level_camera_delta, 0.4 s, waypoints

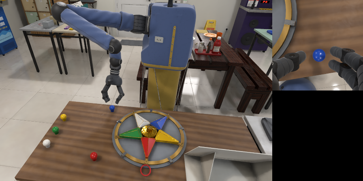R -152 733 936, -11 94 -32, -94 1 34, 47, tips 0 -35 176, 15 34 178, -15 34 178. Base. Camera 830, 1 57 82, 100 -1 0

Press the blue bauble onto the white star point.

R498560502499500500501t500500500i500500500m500500500 B500500500
